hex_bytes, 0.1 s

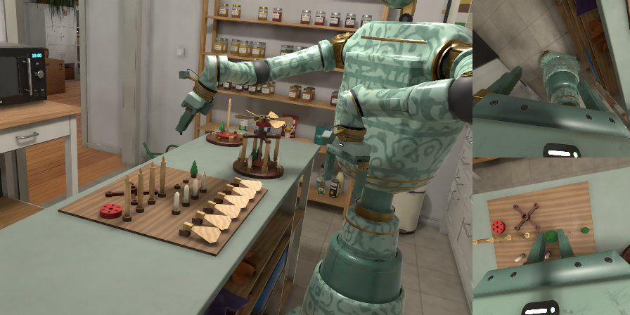R -138 293 1175, -45 88 13, 27 0 96, 25. L 305 345 938, 1 100 0, -39 0 92, 110. Base. Camera 504, 3 30 95, 100 -10 0

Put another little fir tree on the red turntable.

800800800800800800CD28008008008008008000007A57A3800
